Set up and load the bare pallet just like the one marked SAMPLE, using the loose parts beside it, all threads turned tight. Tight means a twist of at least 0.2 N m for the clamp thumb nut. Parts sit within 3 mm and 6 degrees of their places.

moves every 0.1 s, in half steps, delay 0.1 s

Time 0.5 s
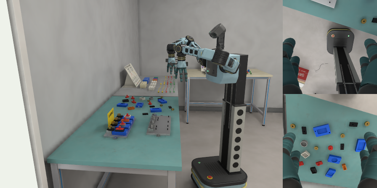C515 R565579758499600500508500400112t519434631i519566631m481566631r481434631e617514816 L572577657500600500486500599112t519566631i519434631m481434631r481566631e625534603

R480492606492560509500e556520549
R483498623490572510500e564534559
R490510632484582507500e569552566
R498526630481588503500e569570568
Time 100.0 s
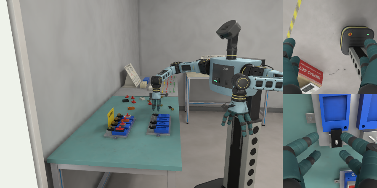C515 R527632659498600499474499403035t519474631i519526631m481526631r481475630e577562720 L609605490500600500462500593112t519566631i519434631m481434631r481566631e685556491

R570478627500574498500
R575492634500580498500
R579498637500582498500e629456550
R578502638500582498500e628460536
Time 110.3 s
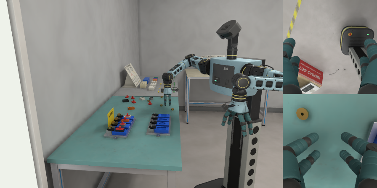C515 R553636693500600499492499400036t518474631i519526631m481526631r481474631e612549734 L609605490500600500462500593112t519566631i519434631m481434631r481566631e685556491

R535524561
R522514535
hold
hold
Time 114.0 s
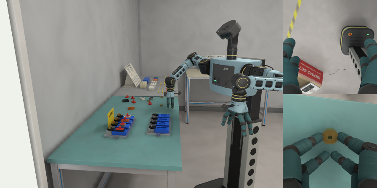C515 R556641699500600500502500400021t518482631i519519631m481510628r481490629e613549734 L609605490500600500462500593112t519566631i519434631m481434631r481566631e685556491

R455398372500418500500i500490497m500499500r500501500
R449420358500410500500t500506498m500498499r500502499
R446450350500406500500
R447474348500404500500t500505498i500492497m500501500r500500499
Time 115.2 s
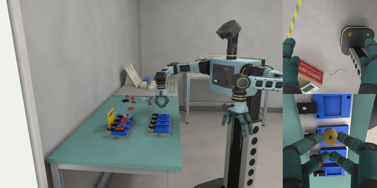C515 R532623632501600501599499489020t518482631i519519631m481507627r481493627e562566703 L608605490500600500462500593112t519566631i519434631m481434631r481566631e685556491

R447536348497404504500
R446542350497406504500t500507498i500488496m500501500r500499500
R450544363497412504500t500506498i500489497m500502501r500499501
R457544378497424504500t500505498i500491497m500504501r500497501
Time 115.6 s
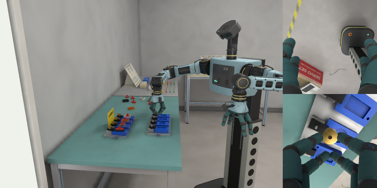C515 R523628608502600501591498541020t518482631i519519631m481507627r481493628e553570678 L609605490500600500462500593112t519566631i519434631m481434631r481566631e685556491

R468536409497440504500t500505499i500492498r500496502
R477526437497458504500t500504499i500493498m500503501
R486514467t500505498i500491497m500501500r500499500
Rt500506498
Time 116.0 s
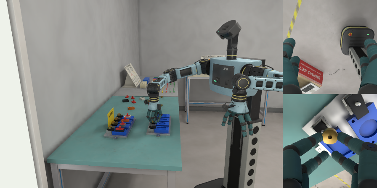C515 R517635589501600500569499572021t518482631i519519631m481511628r481489629e553572656 L609606490500600500462500593112t519566631i519434631m481434631r481566631e685556491

R496502499499496504500
Rt500507498i500489496m500497499r500503499
R500500502t500508498i500487496m500496499r500504499
R502500502i500486495r500505498
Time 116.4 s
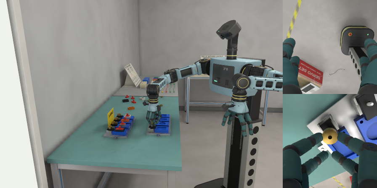C515 R517635588500600500567500574020t518482631i519519631m481510628r481490628e553572656 L609605490500600500462500593112t519566631i519434631m481434631r481566631e685556491

Rr500503499
Rt500507498i500489496m500501500r500499500
Rt500505498i500491497m500503501r500496501
R501500504t500504499i500493498m500505502r500495502
Ri500494498r500495502
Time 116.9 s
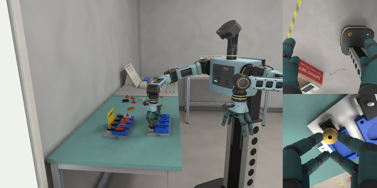C515 R517636588500600500567500574021t518482631i519519631m481509628r481491628e553572656 L609605490500600500462500593112t519566631i519434631m481434631r481566631e685556491

Rt500505499i500492498m500502501r500498501
R501498504m500499500r500501500
hold
Rm500499500r500501500
Rt500504499i500493498m500501500r500499500
R502500502t500503499i500495498m500504501r500496501
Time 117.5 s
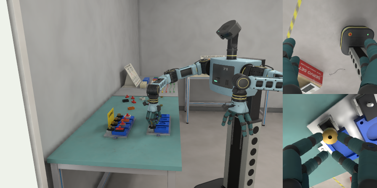C515 R517636589500600500567500574021t518482631i519519631m481511629r481489629e553572656 L609605490500600500462500593112t519566631i519434631m481434631r481566631e685556491

R502504502t500502499i500496499e499496494
R502508502m500504501r500496501
R502510502t500504499i500494498m500501500r500500499
R500510502t500507498i500490496m500495498r500505498
R502512502t500509497i500486495m500491497r500509497
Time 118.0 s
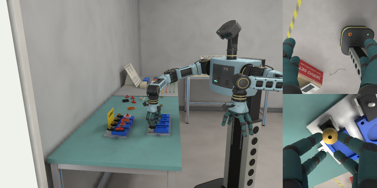C515 R517637589500600500567500574021t518482631i519519631m481515630r481486630e553572656 L609605490500600500462500593112t519566631i519434631m481434631r481566631e685556491

R502512502t500509497i500485495m500491497r500509497
R502510502i500486495r500505498
R502508502t500508498i500488496m500499500r500501500
Rt500506498i500490497m500502501r500498501
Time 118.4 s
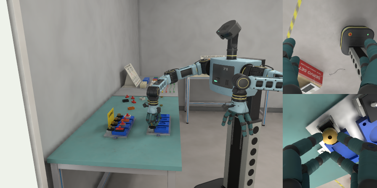C515 R516639588500600500567500574020t518482631i519518631m481507627r481493627e553573655 L609605490500600500462500593112t519566631i519434631m481434631r481566631e685556491

Rt500505499i500492498m500504502r500496502
Rt500504499i500493498m500505502r500495502
Rt500503499i500494498m500505501r500495501
Ri500495499m500505501r500495501
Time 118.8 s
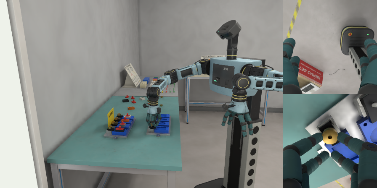C515 R516639588500600500567500574021t518482631i519519631m481511629r481489629e553573655 L609605490500600500462500593112t519566631i519434631m481434631r481566631e685556491

Rt500502499i500496499
R498500502500526500500t500505499i500492498m500498500r500501500
R491500496500572500500t500508498i500487496m500493498r500507498
R485500493498616498500t500510496i500484494m500490496r500510496
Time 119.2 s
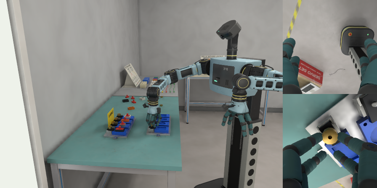C515 R516639588500600500572500569021t518482631i519519631m481513630r481487629e554573654 L609605490500600500462500593112t519566631i519434631m481434631r481566631e685556491

R479500494498642500500t500509497i500486495m500493497r500507497
R476500500500652500500t500507498i500489496m500499500r500501500e505500470
R477500504500656500500t500505499i500490497m500503501r500497501e504498476
R476500510500658500500i500491498m500504502r500496502e503498482
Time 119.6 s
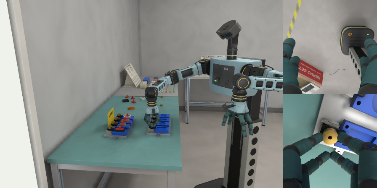C515 R513640587501600500600499501020t518482631i519519631m481508628r481493628e555574650 L609605490500600500462500593112t519566631i519434631m481434631r481566631e685556491

R479500514500658502500t501504499i500493498m500505502r500496502
R482500519500658502500t501503499r500496501
R485500524500658500500i500494498m500504501r500496501
R491502527500658500500i500495498
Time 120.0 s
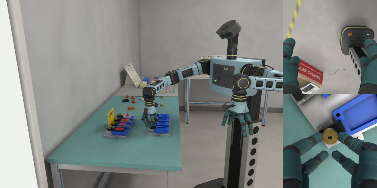C515 R509640589500600500564500424021t519482631i519519631m481512630r481488629e555574650 L609606490500600500462500593112t519566631i519434631m481434631r481566631e685556491

R495502528500658500500i500493498m500501500r500499500e497506518
R501500529500658500500t500506499i500490497m500497499r500503499e497506526
R507500528500658500500t500508498i500487496m500493498r500507498e497506528
R513500527500656500500t500508497i500486495m500493497r500507497
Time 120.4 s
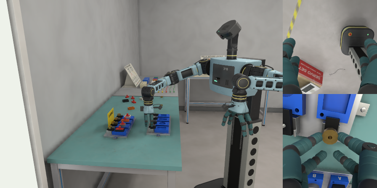C515 R508640592500600500493500400021t519482631i519519631m481513630r481487629e554575653 L609606490500600500462500593112t519566631i519434631m481434631r481566631e685556491

R518500524500656500500i500488496m500496499r500504499
R521500520500658500500t500505498i500490497m500501500r500498500
R524500515500658500500t500504499i500492497m500504501r500496501
R527500509500658500500m500504501r500496501e503514519
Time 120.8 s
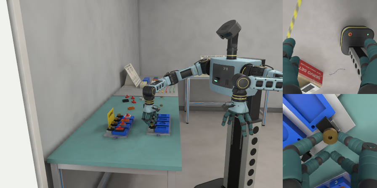C515 R510640596500600500420500440020t519482631i519519631m481508628r481492628e554577659 L609605490500600500462500593112t519566631i519434631m481434631r481566631e685556491

R528500503500658500500t500505499i500491498m500502501r500499501e504514513
R527500499500658498500t500507498i500488496m500498499r500502499e505514505
R526500493500658498500t500508498i500487496m500495499r500505499e507516497
R523500488500658500500m500496499r500503499e508518491
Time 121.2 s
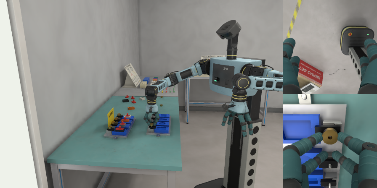C515 R515640596500600500406500534020t519482631i519519631m481510629r481490628e555580662 L609605490500600500462500593112t519566631i519434631m481434631r481566631e685556491

R519500485500658500500t500507498i500488496m500499499e507518485
R514500480500658500500t500505499i500490497m500502501r500498501e508516479
R508500477500658500500t500504499i500493498m500505502r500496502e509514473
R506500481500632500500t500503499i500494498m500505502r500494502
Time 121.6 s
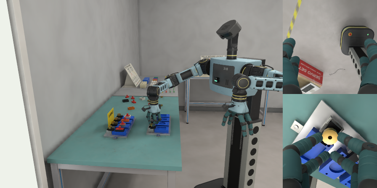C515 R517640593500600500466500594021t518482631i519519631m481509628r481492628e556583659 L609605490500600500462500593112t519566631i519434631m481434631r481566631e685556491

R502500488500586500500t500502499i500495498m500505501
Ri500496499m500504501r500495501
R502500500t500503499i500494498m500502500r500499500
Rt500506498i500489497m500496498r500504498
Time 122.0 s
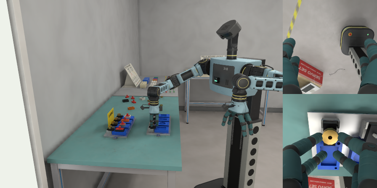C515 R518640591500600500512500599022t518482631i519520631m481514630r481486630e557584657 L609605490500600500462500593112t519566631i519434631m481434631r481566631e685556491

Rt500510497i500484495m500490496r500510496
Rt500511497i500483494m500489496r500511496
Rt500505498i500492497m500497499r500503499
Rt500499500i500501500m500506502r500494502
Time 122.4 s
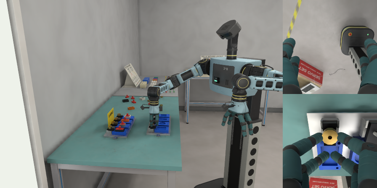C515 R518640591500600500513500599020t518483631i519519631m481507627r481493627e557584657 L609605490500600500462500593112t519566631i519434631m481434631r481566631e685556491

Rt500497500i500503500m500509502r500491502
Rt500495500i500504500m500510502r500490502
Ri500504500
Ri500502500m500506501r500494501
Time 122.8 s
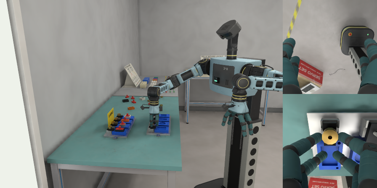C515 R518640591500600500513500599027t518479631i519522631m481515629r481485629e557584657 L609605490500600500462500593112t519566631i519434631m481434631r481566631e685556491

Rm500505501r500494501
Rm500505501r500495501
R501498508500474500500m500504501r500496501
R499498516500428500500
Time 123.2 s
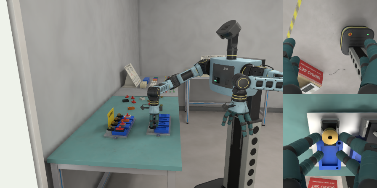C515 R518640591500600500513500599030t518477631i519523631m481521630r481479630e557584657 L609605490500600500462500593112t519566631i519434631m481434631r481566631e685556491

R498498522500384500500m500502501r500498501
R493498525500358500500
R489498524500348500500e491480517
R486498522498344500500e490478512
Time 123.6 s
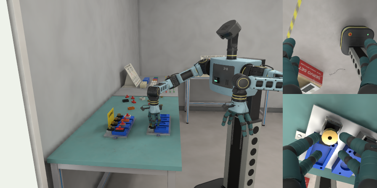C515 R517640594500600500454500589030t518477631i519523631m481523631r481477631e556582660 L609605490500600500462500593112t519566631i519434631m481434631r481566631e685556491

R482498519498342500500e491478506
R479498514498342500500e492480499
R476498510500342500500e494480491
R477498504500342500500
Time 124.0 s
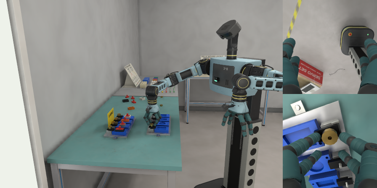C515 R514640596500600500405500532030t518477631i519523631m481524631r481477631e555580661 L609605490500600500462500593112t519566631i519434631m481434631r481566631e685556491

R478498498500342500500
R479498492500342500500
R482498487498342500500
R485498483498342500500
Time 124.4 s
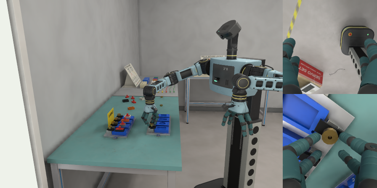C515 R510640595501600500421501439030t518477631i519523631m481524631r481477631e554577657 L609605490500600500462500593112t519566631i519434631m481434631r481566631e685556491

R489500480498342500500e503484464
R496498479500342502500e501486464
R500498478500342502500e502486466
R506498479500342502500e503490474
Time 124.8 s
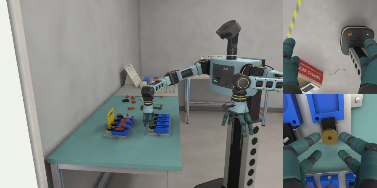C515 R508640592501600500485500401030t518477631i519523631m481524631r481477631e554575653 L609605490500600500462500593112t519566631i519434631m481434631r481566631e685556491

R512498480498342500500e502492478
R515498484500342500500e503494486
R521500488500342500500e501496492
R522498490498342500500e500496500
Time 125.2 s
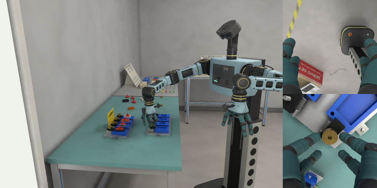C515 R510640589501600500567500425030t518477631i519523631m481524631r481477631e555574650 L609606490500600500462500593112t519566631i519434631m481434631r481566631e685556491

R525498495498342500500e497496506
R526498501498342500500
R527498507500342500500
R524500513500342500500
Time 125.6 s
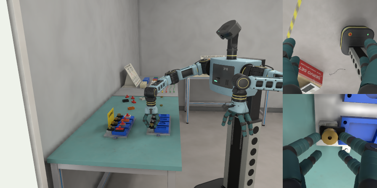C515 R514640587500600500599500514030t518477631i519523631m481524631r481477631e554573652 L609605490500600500462500593112t519566631i519434631m481434631r481566631e685556491

R520500512500368500500t500504500i500495500m500495500r500505500
R512500510498414500500
Rt500504500m500495500r500505500
Ri500496499m500496499r500504499
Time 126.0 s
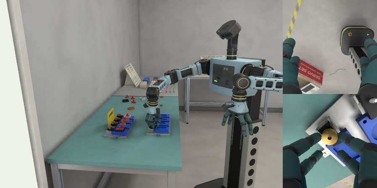C515 R516640589500600500571500570025t518480631i519520631m481521631r481479631e554573655 L609605490500600500462500593112t519566631i519434631m481434631r481566631e685556491

R502498502500496500500t500511496i500483493m500482493r500517493
Rt500520491i500470485m500471485r500529485
R498498500500526500500t500521491i500469484m500472485r500528485
R492498497500574500500t500519492i500471486m500484491r500516491e501496482
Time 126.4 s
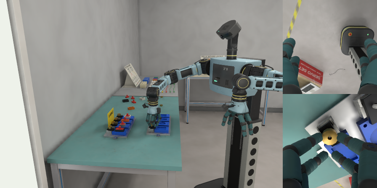C515 R516640589500600500566500575019t518483630i519518630m481505626r481494626e554573655 L609605490500600500462500593112t519566631i519434631m481434631r481566631e685556491

R485498493500618500500t500517494i500474488m500487494r500513494
R481498494502644500500t500515494i500476489m500489495r500510495
R478498498502654500500t500514495i500478491m500491496r500509496
R477498502502658500500t501512496i500480492m500493497r500507497
